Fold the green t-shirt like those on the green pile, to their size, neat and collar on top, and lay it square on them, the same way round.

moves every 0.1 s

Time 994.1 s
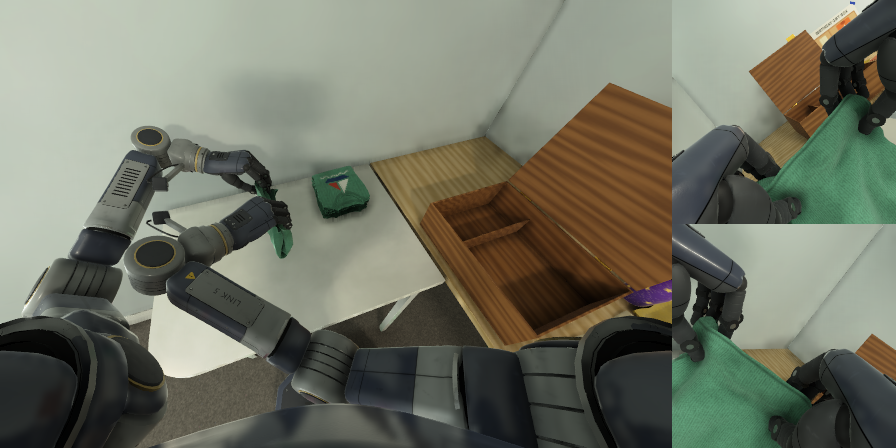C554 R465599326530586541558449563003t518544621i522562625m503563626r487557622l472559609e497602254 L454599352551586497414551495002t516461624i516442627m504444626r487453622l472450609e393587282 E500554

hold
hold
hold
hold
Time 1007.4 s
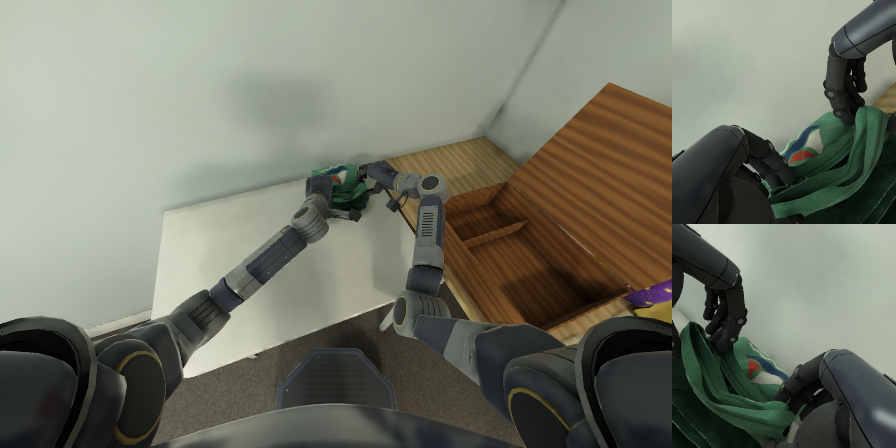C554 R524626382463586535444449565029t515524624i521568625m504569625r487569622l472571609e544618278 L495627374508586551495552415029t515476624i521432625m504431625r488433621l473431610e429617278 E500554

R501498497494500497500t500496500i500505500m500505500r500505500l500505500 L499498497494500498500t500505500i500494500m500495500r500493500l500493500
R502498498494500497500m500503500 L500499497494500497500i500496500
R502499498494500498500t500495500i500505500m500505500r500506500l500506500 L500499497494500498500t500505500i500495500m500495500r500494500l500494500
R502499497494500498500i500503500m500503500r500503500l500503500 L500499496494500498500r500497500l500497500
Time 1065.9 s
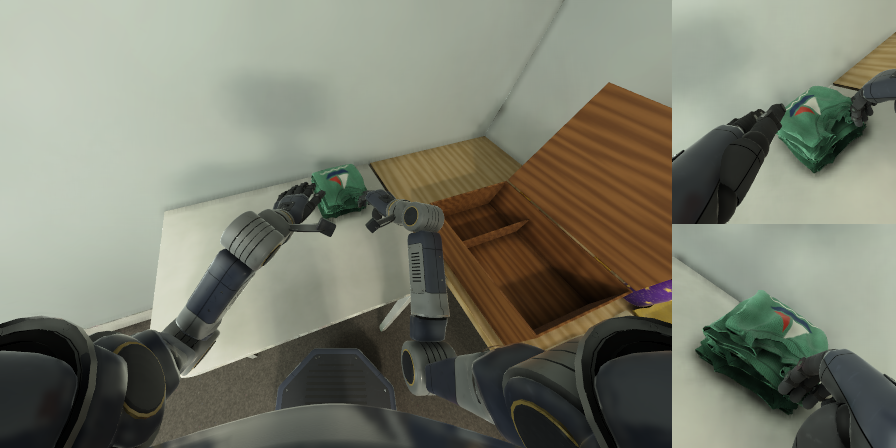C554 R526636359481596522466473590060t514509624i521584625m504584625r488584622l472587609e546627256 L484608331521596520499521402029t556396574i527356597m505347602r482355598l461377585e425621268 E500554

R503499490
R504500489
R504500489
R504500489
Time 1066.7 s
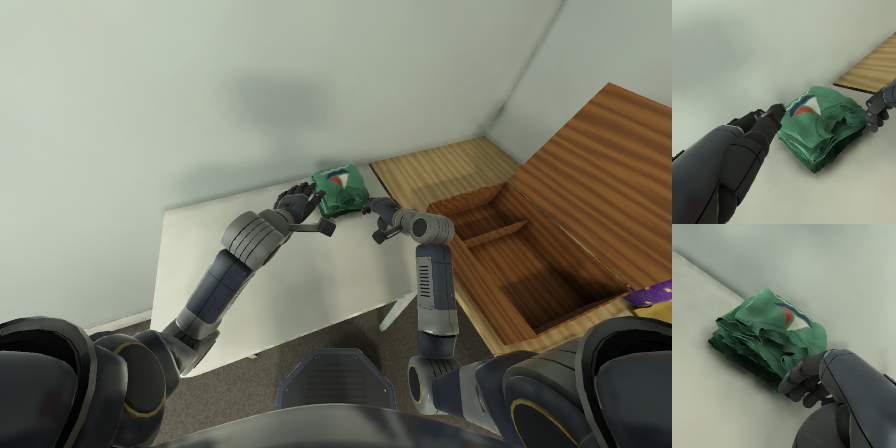C554 R529635352480596522465472590063t515508624i521586625m504586625r488586622l472589609e548628249 L484608331521596520499521402029t556396574i527356597m505347602r482355598l461377585e425621268 E500554

R510489501500497500500t500497500r500503500l500503500
R511487501500497500500t500496500i500504500m500504500r500504500
R512485500499497501500t500496500i500504500m500504500r500504500l501502499
R513484500499496501500t500496500i500504500m500504500r500504500l500504498e494497519
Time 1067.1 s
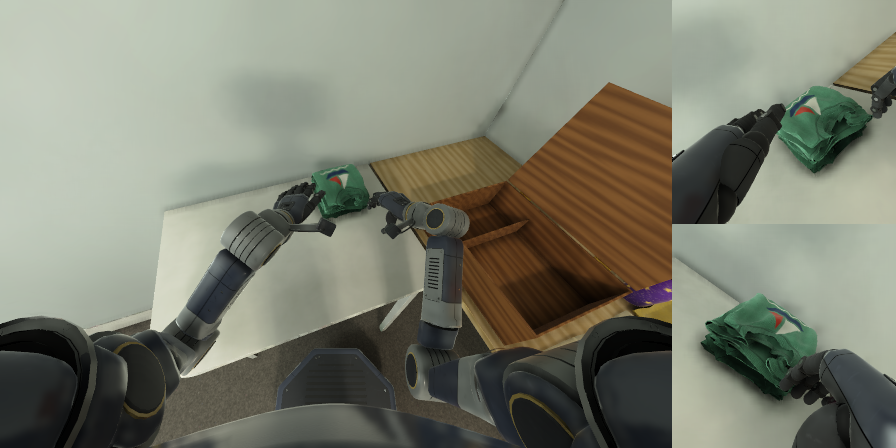C554 R533630352479596520462472588072t515503624i521590625m504590625r488591622l472590609e547627254 L484608331521596520499521402029t556396574i527356597m505347602r482355598l461377585e425621268 E500554

R514484501500496501500t500496500i500504500m500504500r500504500l500505498
R515483501499496501500t500496500i500504500m500504500r500504500l499506498
R516482501499496501500t500496500i500504500m500504500r500504500l499506497
R515483501499495501500t500496500i500504500m500504500r500504500l499506498
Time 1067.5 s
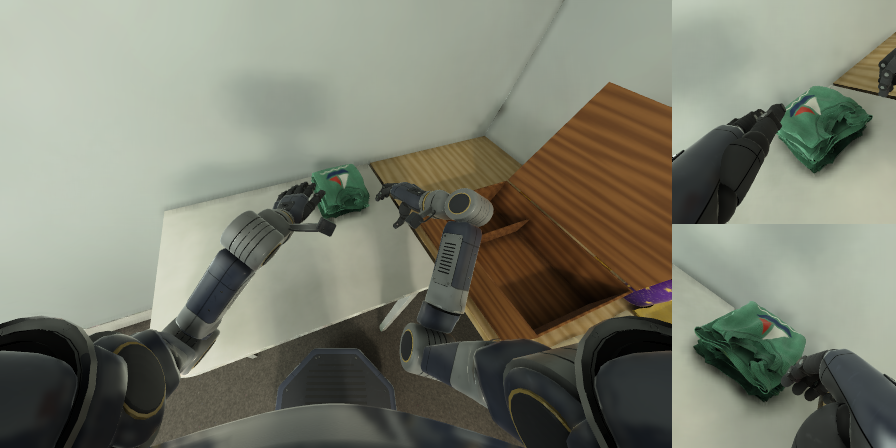C554 R540622353476595518457473586082t515498624i521595626m504595625r488596622l472595607e546625264 L484608331521596520499521402029t556396574i527356597m505347602r482355598l461377585e425621268 E500554

R515483501499495501500t500496500i500504500m500504500r500504500l500504498
R515483501500496501500t500496500i500504500m500504500r500504499l500504498
R514483501500496501500t500496500i500503500m500504500r500504499
R514484501499496501500t500496500i500503500m500504500r500504500l500503499
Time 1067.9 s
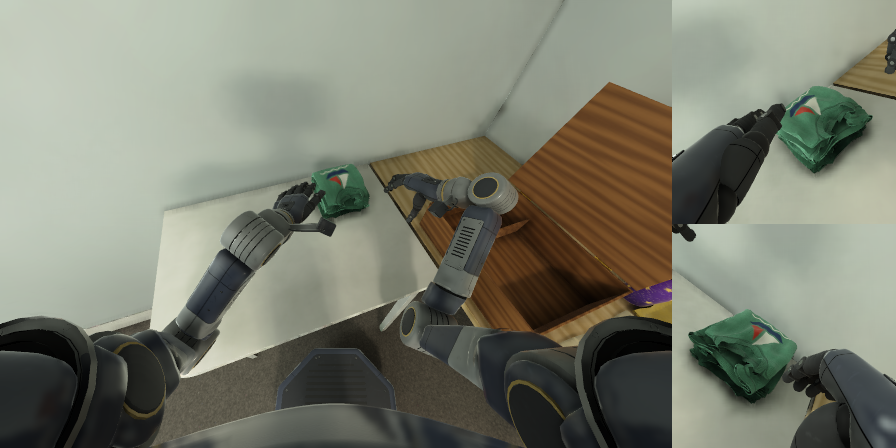C554 R546615353473595516451472583092t515493624i521601625m504600625r488601621l472600604e548621273 L484608331521596520499521402029t556396574i527356597m505347602r482355598l461377585e425621268 E500554

R513486501499497501500t500497499i500503499m500504500r500504500l500503499
R511487500500497501500t500497499i500503499m500504500r500504500
R509488500500497500500t500496499i500503499m500504500r500503500l500502499
R508490500500498500500l500502499
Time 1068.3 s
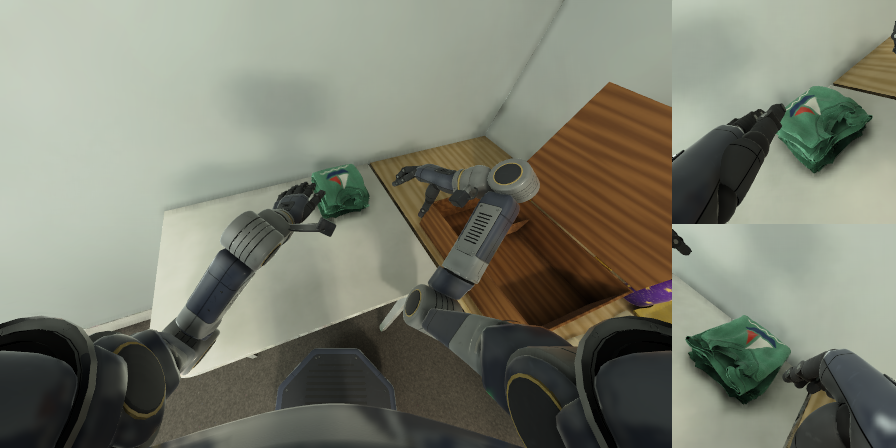C554 R551609354471595514448472581096t515490623i521601626m504604625r487605621l472602603e550618280 L484608331521596520499521402029t556396574i527356597m505347602r482355598l461377585e425621268 E500554

Rr500501500
R501498499
hold
R500499499
hold
Lt510508504i499505505m500502502
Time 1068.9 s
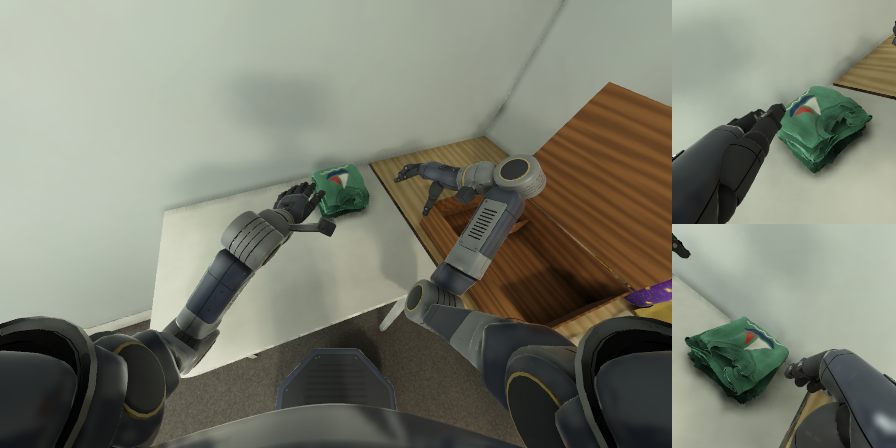C554 R553608354471595513447472580096t515487623i521606624m504606625r487606622l472604602e551617282 L484608331521596520499521402029t556396574i527356597m505347602r482355598l461377585e425621268 E500554

Lt522533521i497515515m499513512r501506506l500501502
Lt514563538i495524520m499526518r503516514l503506507
Lt481586545i495531521m499535517r504524518l507512513
Lt442587530m500530512r504528517l509514513
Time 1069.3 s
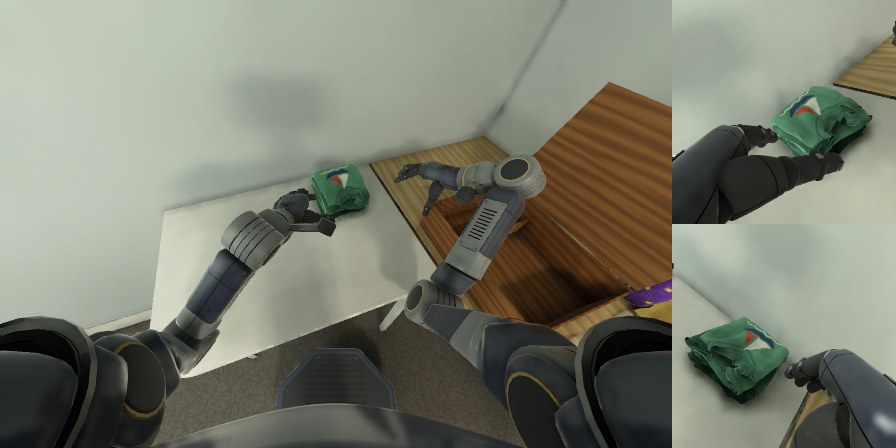C554 R553607354471595514447472580096t515487623i521606624m504606625r487606622l472604602e551617282 L484608331521596520499521402062t572453611i522379617m504372619r485370611l464383592e425621268 E500554

Lt446557513i499515507m500521506r503520510l508510509
Lt466531500m500511503r502514506
Lt490512497l502504503
Lt495505498
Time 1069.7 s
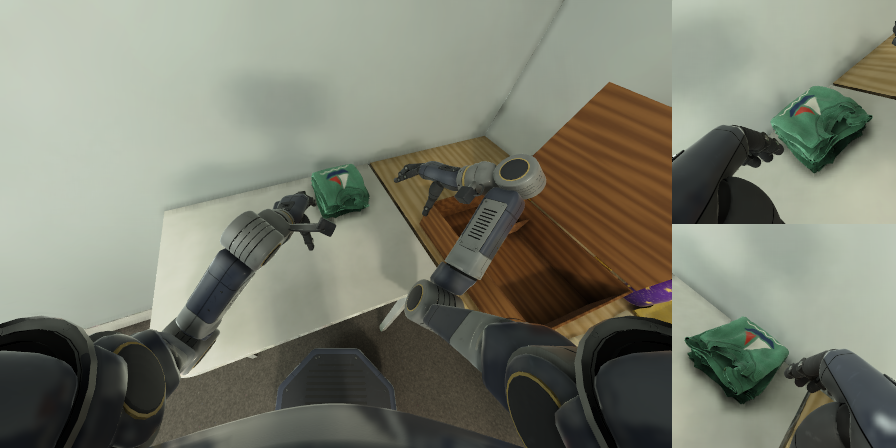C554 R553608354471595514447472580096t515487623i521606624m504606625r487606622l472604602e551617282 L484608331521596520499521402096t519512623i521395624m504393625r488392622l471394601e425621268 E500554

Lr500501500l501502502
Lt497500500
hold
hold
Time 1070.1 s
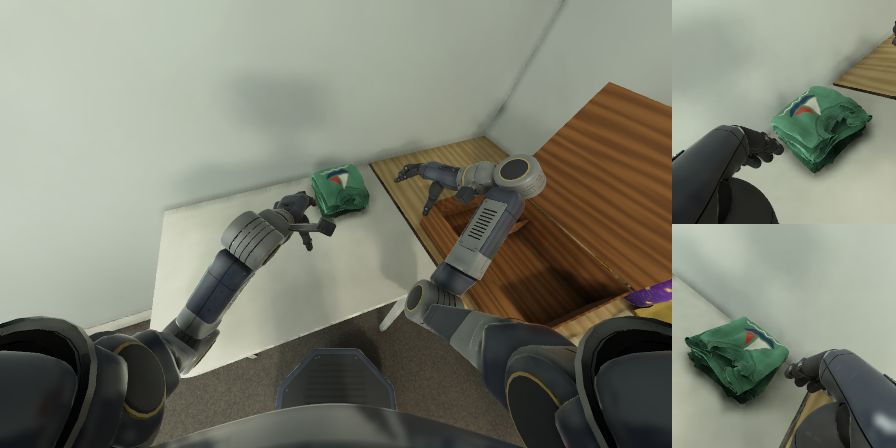C554 R553608354471595514447472580096t515487623i521606624m504606625r487606622l472604602e551617282 L484608331521596520499521402096t515512623i521395624m504393625r488393622l472396602e425621268 E500554

hold
hold
hold
hold
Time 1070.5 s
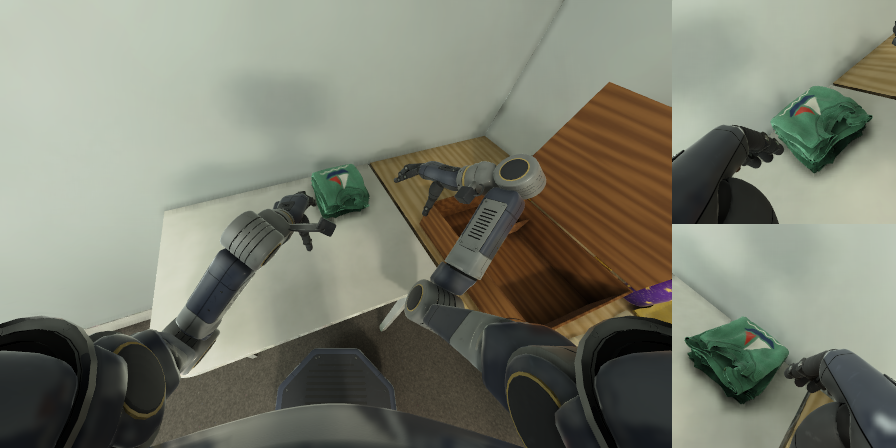C554 R553608354471595514447472580096t515487623i521606624m504606625r487606622l472604602e551617282 L484608331521596520499521402096t515513623i521395624m504393625r488393622l472396602e425621268 E500554

hold
hold
hold
hold
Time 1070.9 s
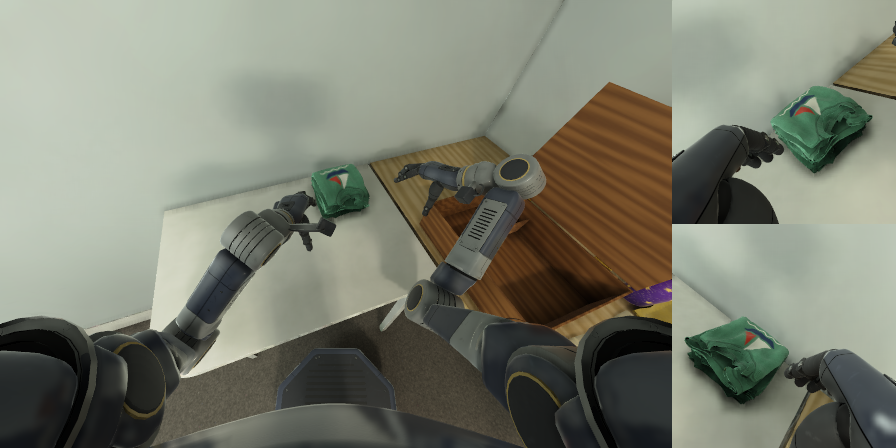C554 R553608354471595514447472580096t515487623i521606624m504606625r487606622l472604602e551617282 L484608331521596520499521402096t515513623i521395624m504393625r488393622l472396602e425621268 E500554

done
